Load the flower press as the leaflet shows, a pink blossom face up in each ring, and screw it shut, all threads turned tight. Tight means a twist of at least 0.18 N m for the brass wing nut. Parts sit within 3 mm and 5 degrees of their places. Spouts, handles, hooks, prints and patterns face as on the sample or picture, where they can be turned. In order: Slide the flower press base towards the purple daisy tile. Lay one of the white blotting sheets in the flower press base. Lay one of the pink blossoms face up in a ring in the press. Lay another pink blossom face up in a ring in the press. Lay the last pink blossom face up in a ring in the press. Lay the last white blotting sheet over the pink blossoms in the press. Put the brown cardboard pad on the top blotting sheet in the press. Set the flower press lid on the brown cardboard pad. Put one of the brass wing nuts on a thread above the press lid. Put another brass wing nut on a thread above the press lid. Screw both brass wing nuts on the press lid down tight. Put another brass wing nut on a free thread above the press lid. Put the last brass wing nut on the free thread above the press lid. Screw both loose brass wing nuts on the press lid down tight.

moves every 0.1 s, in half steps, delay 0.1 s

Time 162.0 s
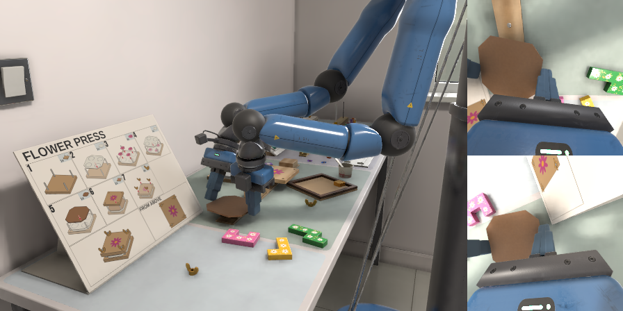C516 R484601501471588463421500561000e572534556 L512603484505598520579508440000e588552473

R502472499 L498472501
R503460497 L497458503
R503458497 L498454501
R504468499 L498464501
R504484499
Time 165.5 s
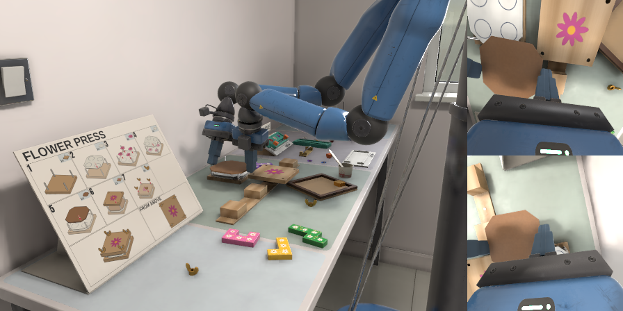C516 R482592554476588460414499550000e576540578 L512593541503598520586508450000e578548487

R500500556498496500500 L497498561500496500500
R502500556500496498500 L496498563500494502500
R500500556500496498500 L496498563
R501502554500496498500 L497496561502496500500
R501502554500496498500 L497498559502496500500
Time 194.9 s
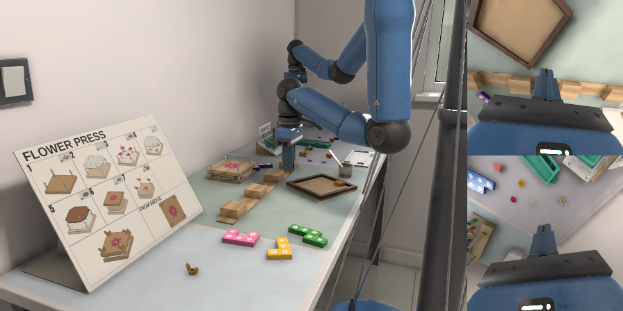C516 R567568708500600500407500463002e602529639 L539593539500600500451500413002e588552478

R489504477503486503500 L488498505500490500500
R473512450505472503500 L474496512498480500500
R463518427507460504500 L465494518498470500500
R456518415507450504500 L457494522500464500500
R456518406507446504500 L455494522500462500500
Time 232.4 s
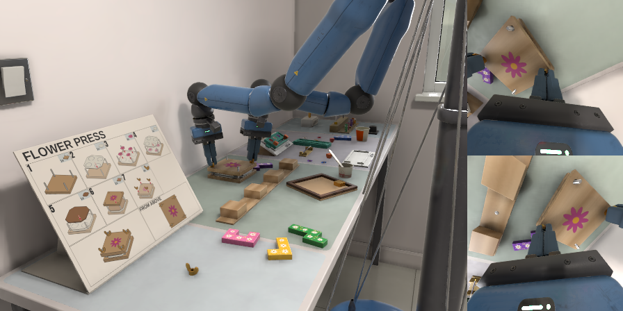C516 R514598582486599495404485474006e601548584 L481598572514599505405515473006e536533521

hold
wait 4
R499502504501494502500 L503502497504526501500
R499502504501486502500 L503502497506548501500
R499502504502490500500 L503502497508556502500
L504502499508554500500
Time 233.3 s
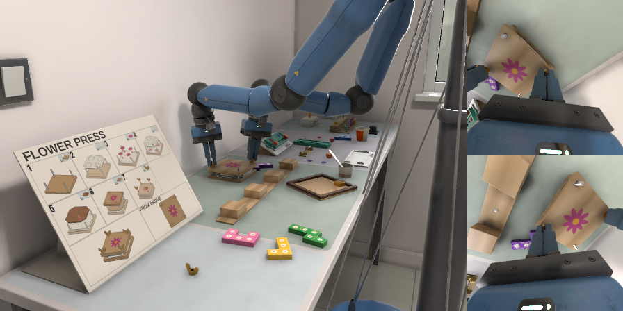C516 R514598582486599495406485469005e602549584 L481598572513599505401514495007e536533521

L504502499504536499500
L504502499502516499500
hold
hold
R498502501496528499500 L504502499499490498500
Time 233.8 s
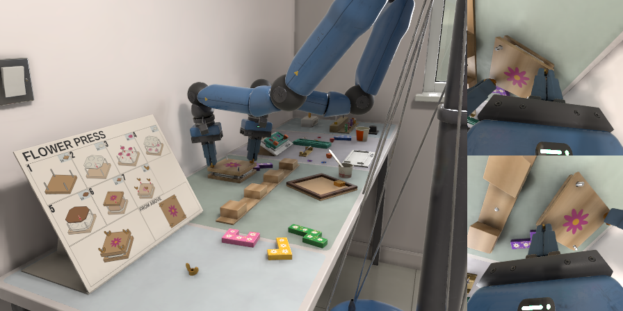C516 R514598582486599495406485468005e602548584 L481598572513599505402512514007e536533521

R498502501492558498500 L504502499497478497500
R500502502490570498500 L505502497497484497500
R500502502490568499505 L505502497499494498505
R500502502492544500500
R500502502496518499500
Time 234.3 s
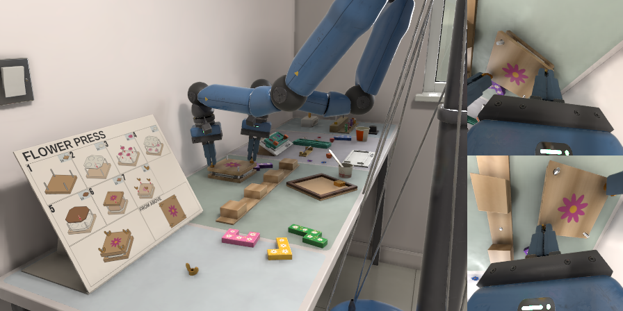C516 R514598582486599496402487515006e602549584 L481597572513599505401513504005e537534521

hold
hold
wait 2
R500500500500500500500 L500500500500500500500
hold
hold
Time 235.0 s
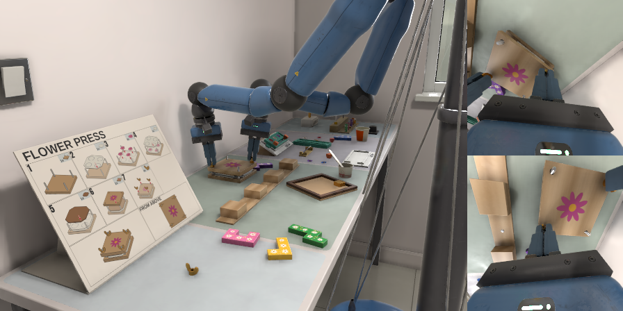C516 R514598582487599496402488517006e601548584 L481598572513599506401513504005e537534521

hold
R500500500500500500500 L500500500500500500500
hold
hold
hold
R500500502501492504510 L502500499499498498511
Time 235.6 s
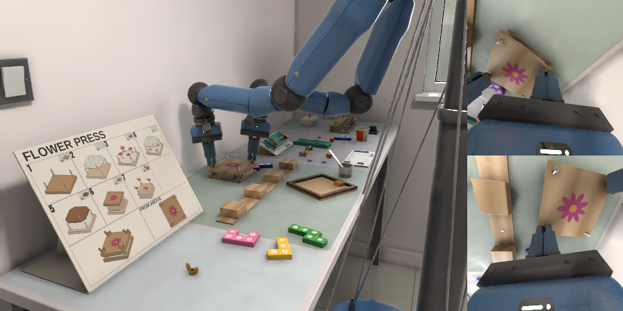C516 R514598582487599496402488516006e601548584 L481598573513599506401512504005e537534521

R497502503503478505516 L503502497499496498517
R497502503501482502500 L503502497499498498500
hold
L502502499
hold
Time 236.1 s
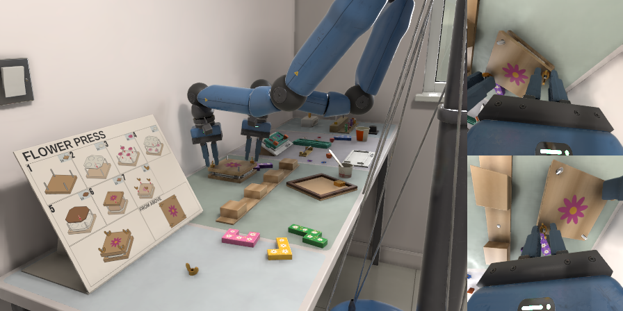C516 R514598583486599495401486505022e601548584 L481598572514599505401514502022e536534521

hold
R502496500 L500494500
R502480500 L500478500
R500462500 L500462500
R498454500 L500456500
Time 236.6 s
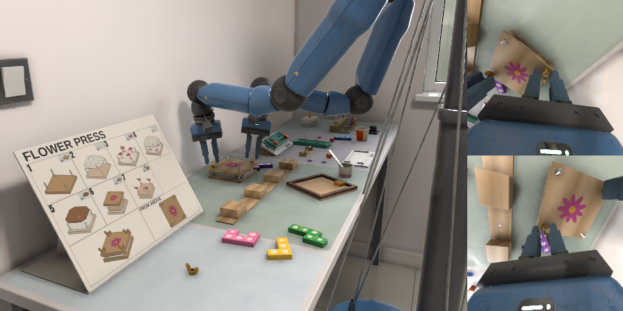C516 R514595583486599495401486505022e601548585 L481595572514599505401514502022e537534521

R500458498 L500458500
R502476499 L500474500
hold
R500500500
hold
R501500504502498500500 L501500496500498500500
R505502528504492501500 L503498472498494500500
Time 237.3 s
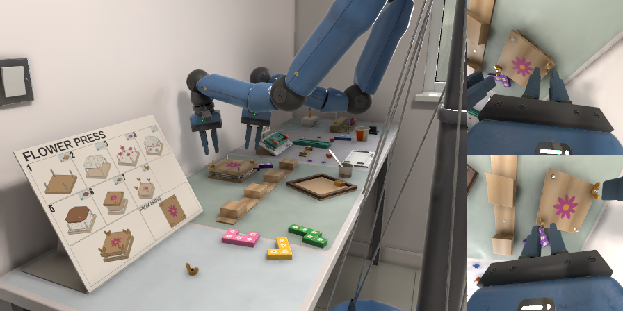C516 R514588583486599495401486505022e600548584 L481588572514599505401514502022e537534521

R509506556505486503500 L503500441496490501500
R515506580509480504500 L503502414493486502500
R519506596513476505500 L503502398493480502500
R525506599515474506500 L500504393495478503500
R525502597515474506500 L501506391497480503500
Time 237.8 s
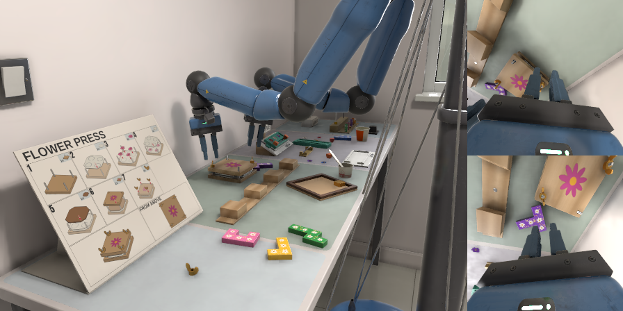C516 R516589597484599499402484492022e604549588 L481588557512599503401513492022e542540511

R525500595514472503500 L499506390499480504500
R528502594514472503500 L498506392499478504500
R530500592514472503500 L498506392499478504500
R533500589514472501500 L498506392500480502500
R534500585513472499500 L498504394501480502500
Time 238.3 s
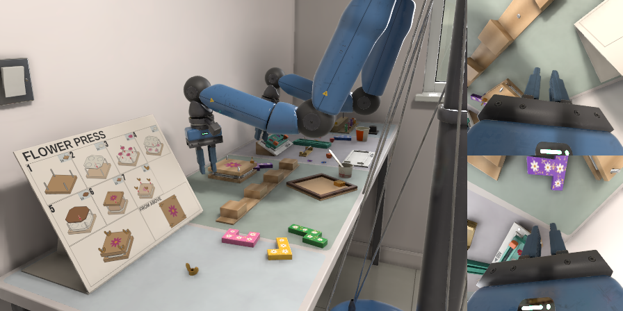C516 R525590626478597506409482461022e610550592 L481590524508600504405509470022e551547497

R535500583511472499500 L498504394501478502500
R535500581511472497500 L498506392500478500500
R536500579509472496500 L498506392500480500500
R536500579507474496500 L498504392498480500500
R536498579506474493500 L498504392498478500500
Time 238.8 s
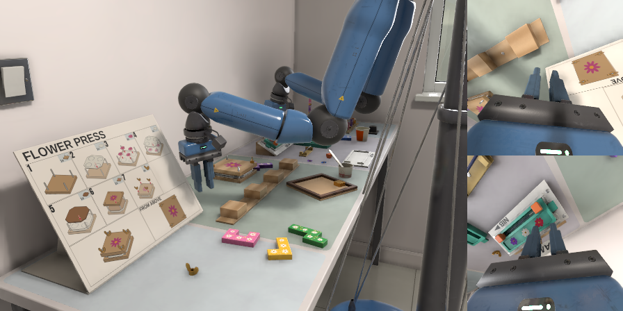C516 R535590649477597510423488437022e611550597 L480591494506600508413509451022e555549488

R538500580504474491500 L498502392498478500500
R536500579502474490500 L498504392496480499500
R536500579501476490500 L499504390496480499500
R534500579499478487500 L499504390496478501500
R531500580500480485500 L499506390494480500500
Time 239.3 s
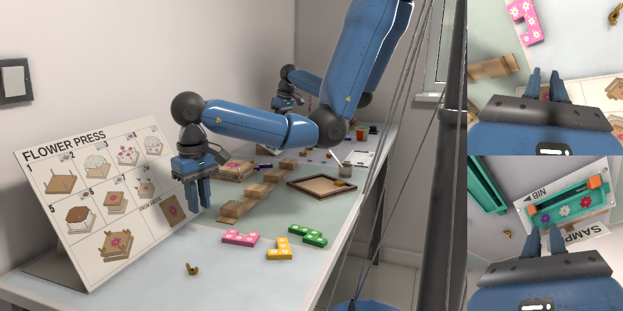C516 R544590669481598507439494421022e607547608 L480592467505600507424508436022e553548480

R529502582498480485500 L498508392493480502500
R526510583496482484500 L498512392493480504500
R521518582496484483500 L497516398491480504500
R513532561497490487500 L498520425493486502500
R507540537498494491500 L497522454495492503500
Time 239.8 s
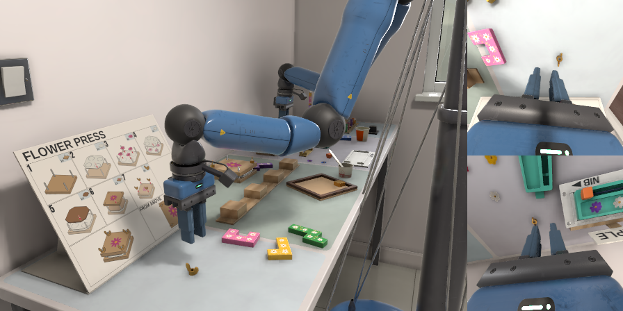C516 R552593694496600501456499410022e600536627 L479595434502600502439503421022e549545470

R504528517 L499514479497496503500
R501508504
L500500500
hold
hold
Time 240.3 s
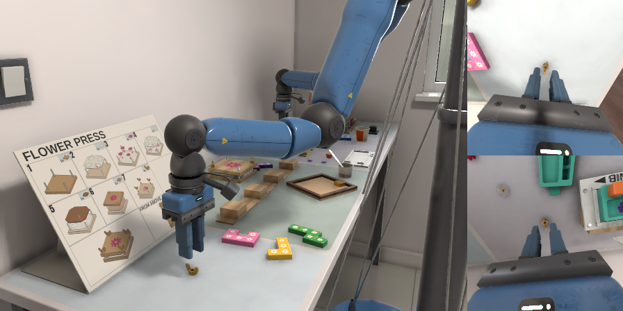C516 R553599699500600500458500409022e597532632 L479598428500600500442500418022e548544468

hold
hold
L500500502
hold
hold
L500498500
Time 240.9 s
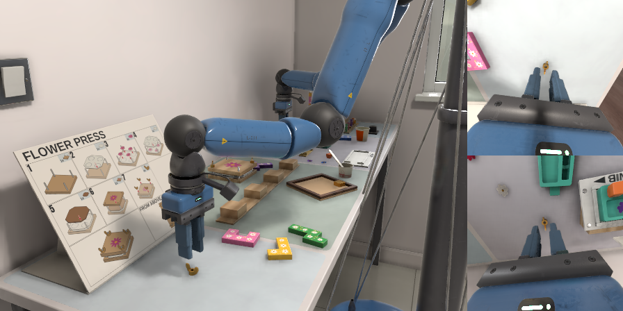C516 R553599699500600500458500409022e597532632 L479599428500600500442500418022e548544468

hold
R500510500500500500492 L500510500500502500492
R500526502 L500528498500506500500
R499536504 L500536498500506500500
R501534502 L500532500
R502524500 L500522500
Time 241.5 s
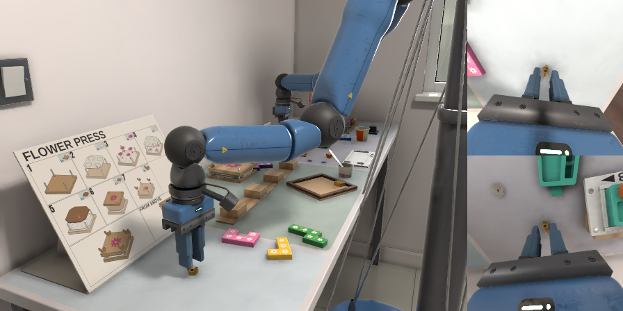C516 R553603699500600500458500409022e596531633 L479604428500600500440500420022e548544468

L500510500
hold
hold
R500500500500500498486 L500500500500500500486
hold
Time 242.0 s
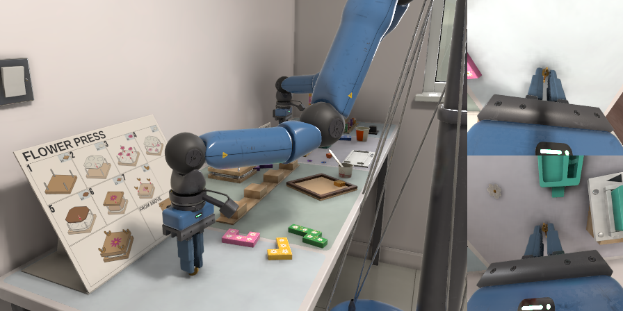C516 R553607699500600500458500409007e596531634 L479607428500600500440500420007e548544468

R500500500500500500500
hold
hold
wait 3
R500490500 L500490500
R500474500 L500474500
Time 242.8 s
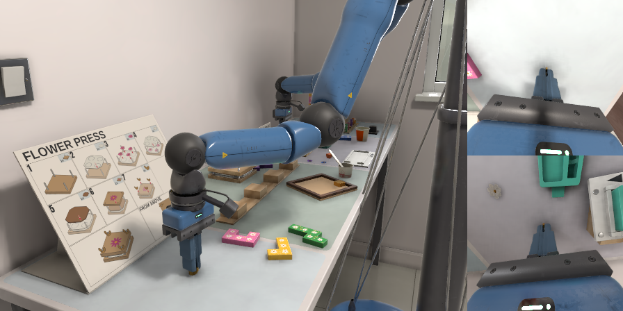C516 R553607699500600500458500409002e596530634 L479607428500600500440500420002e548544468

R500462500 L502462500
R500460498 L502460499
R500472498 L500470498
R500488500
R500496500
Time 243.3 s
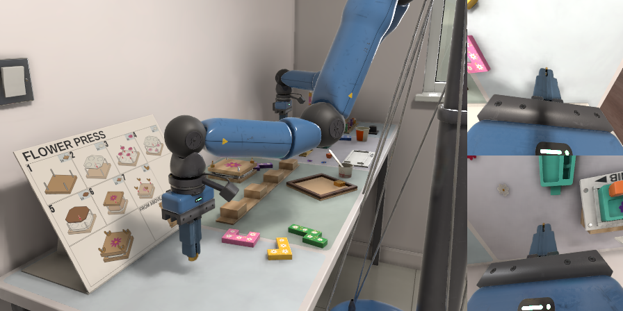C516 R553598699500600500458500409002e597532633 L479598428500600500440500420002e548544468

hold
hold
hold
hold
R502500500 L502498499
hold
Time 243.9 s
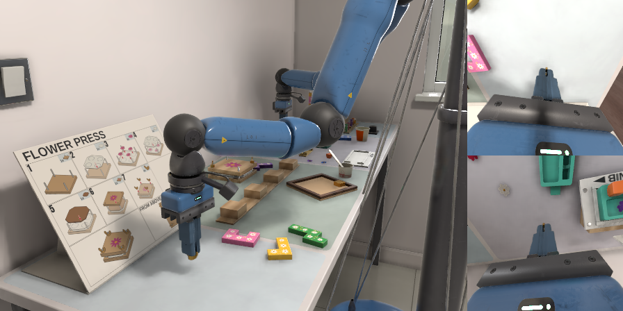C516 R553598699500600500458500409002e597532633 L479598428500600500440500420002e548544468

hold
hold
R499474489500498498500 L503492513
R496452474500494498500 L505484530500498498500
R488454450503486497500 L510482560503494497500
R482466425504480493500 L517482589505492497500
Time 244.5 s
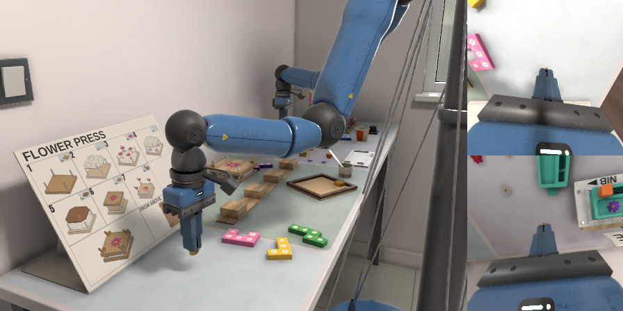C516 R553593697501600501460501408002e597534630 L479596431500600500440500420002e549545470

R474478413502478492500 L520484602504492499500
R471490410501480496500 L519486604506492500500
R467496409499482498500 L519488604506490500500
R463498408499482498500 L517490603504490499500
R461500410499484498500 L517492605502492500500
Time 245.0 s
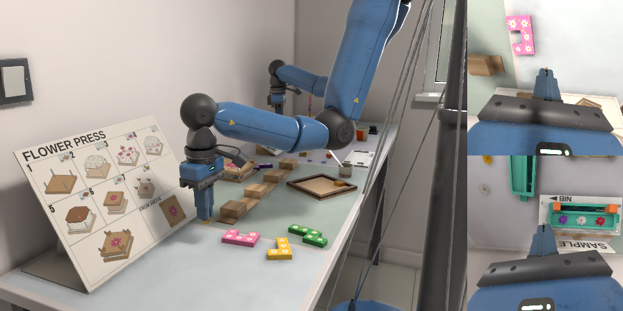C516 R546587674505600504478505403002e598541615 L485592458501600504447504415002e558549480

R460500412498486500500 L517492605502492500500
R457500411498488501500 L517492603504490501500
R454500412497490503500 L517490603504490501500
R454498412495492503500 L517490603502490500500
R452498414495494503500 L517492603502490500500
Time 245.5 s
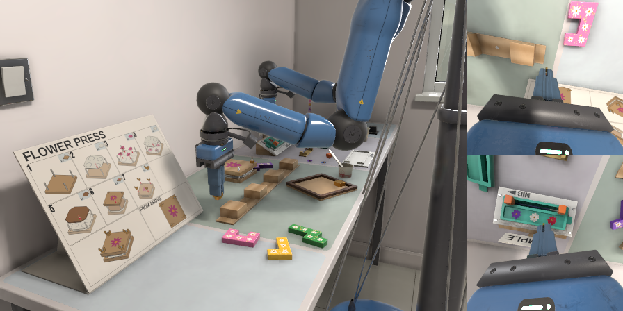C516 R534587649505600503491504400002e597544605 L489589487500600506455505411002e567551487

R451498415 L515492603501490502500
R449498417497498503500 L515492605500492502500
R446496418 L517494605500492500500
R446496420497502503500 L517494605500490500500
R443498422497504503500 L515494603500490500500
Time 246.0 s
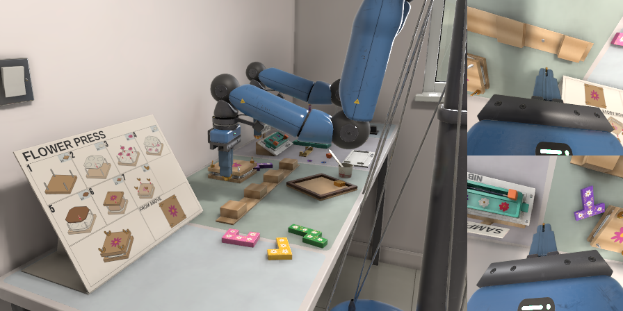C516 R520587626503600501494501400002e592544598 L494587515498600505463504407002e569552491

R443498424497506503500 L515494603498490500500
R442500426497510503500 L515496605498490500500
R441502430498512501500 L515500605498492500500
R440506433500514502500 L515504603499492498500
R443512440500514502500 L516512599497490497500
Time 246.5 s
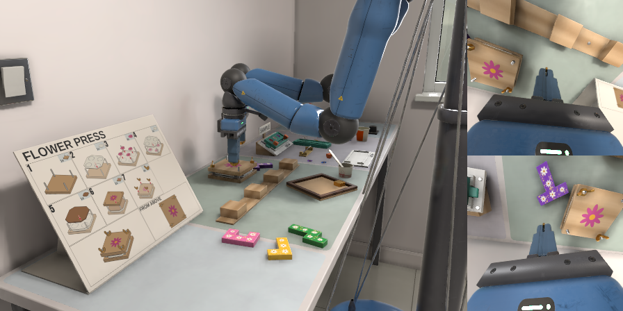C516 R504587605501600499487499401002e581539592 L499586544498600502471501404002e564550499

R455522456500512500500 L512524575499492498500
R472528472500508500500 L507530547500496498500
R489518487501504502500 L502520523
R497504495 L502506507500500500500
R502500500500500500500
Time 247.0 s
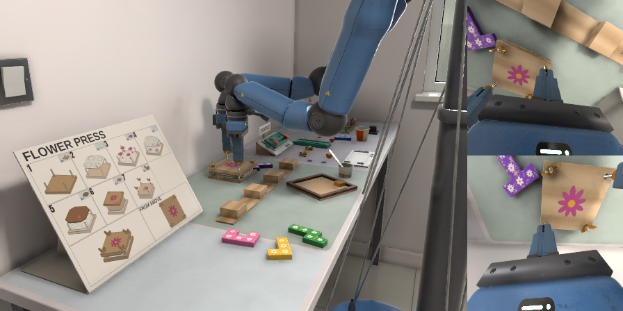C516 R493592594501600500477500403002e573533588 L502592561500600500477500403002e560548507

hold
hold
R500504500 L498506500
R498508501 L498510500
R498510500 L498512500
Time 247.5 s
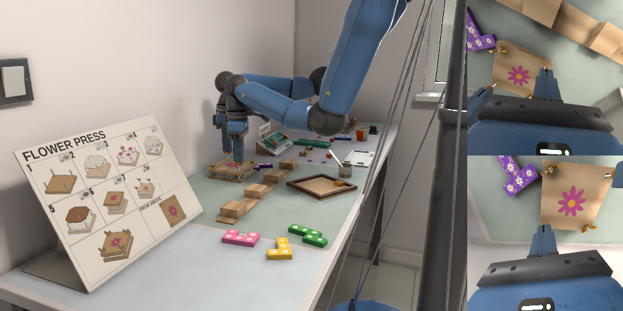C516 R493593594500600500477500403002e573533588 L502593561500600500477500403002e560548507

R500510500 L500512500
R502508500
hold
L500500500
hold
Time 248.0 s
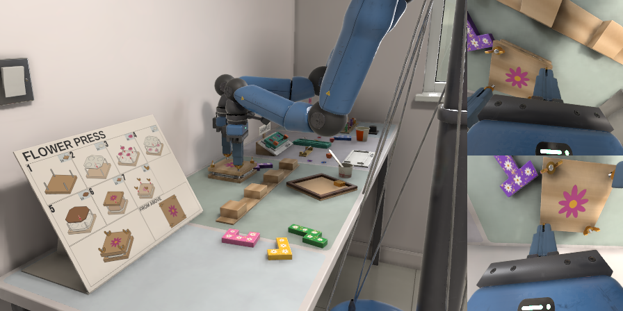C516 R493595594500600500477500403002e573533588 L502595561500600500477500403002e560548507

R500500500500502500508 L500500500500500500508
R500506500 L500506500
R500510500500500500510 L500512500500500500510
R500508500500500500507 L500508500500500500507
hold
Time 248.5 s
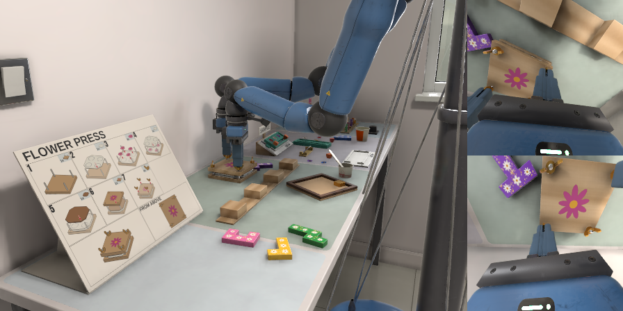C516 R493596594500600500476500403005e572533588 L502596561500600500477500403009e560548507

hold
hold
hold
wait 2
R500500500484500496500 L500500500515500506500
R500502500471504491500 L502502500529504509500
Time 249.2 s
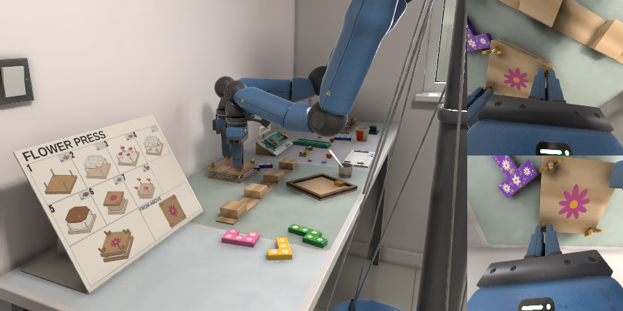C516 R493597594500600500476500403009e572533588 L502597561500600500477500403008e560548507

R500500500480528491500 L502502499520528509500
R500498498494556492500 L500500498506556510500
R500498500502578490500 L498498500498578510500
R500500500503588486500 L500500500495588511500
R500500500503592486500 L500500500497594514500
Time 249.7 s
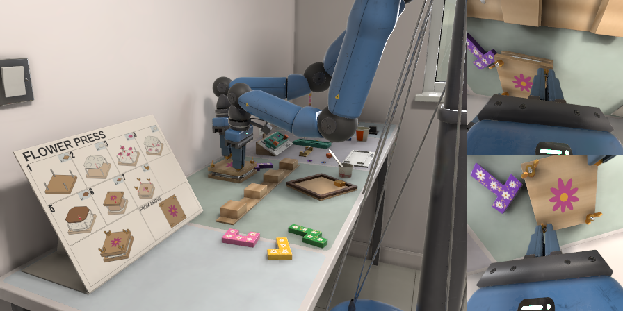C516 R493597594504599486441491420009e569530592 L502597561496599514441509419009e564550502

R500498500505594487500 L500500500497594514500
R500498500505594487500 L500498500497594514500
R500498500503596488500 L502498500497596514500
R500498500503596488500 L502500500497594514500
R500500500503594486500 L500500500497594514500
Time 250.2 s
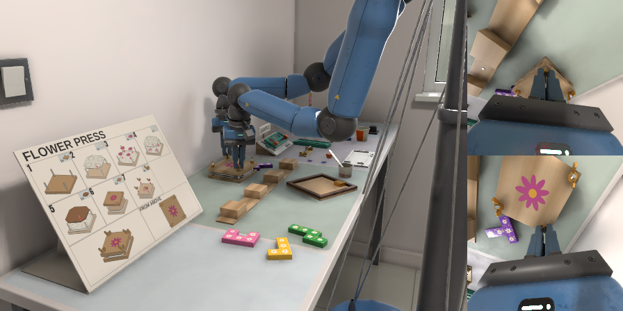C516 R493597594504599486400503496009e569530592 L502597561496599514400497496009e565550502

R500500500503594486500 L500500500497596514500
R500500500503588488500 L500500500497588514500
R500500500502554492500 L500500500498554508500
R500500500502518499500
hold
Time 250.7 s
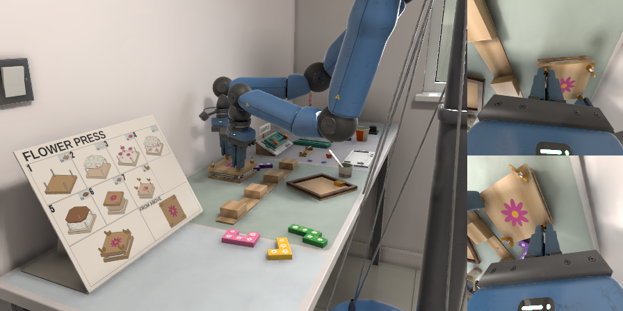C516 R493597594504599486427513567009e569530592 L502597561496599514427487567009e565550501

R500500500500500500500 L500500500500500500500
hold
hold
R500486500500484502511 L500486500500484498511
R500474500499462506500 L498474500501462496500
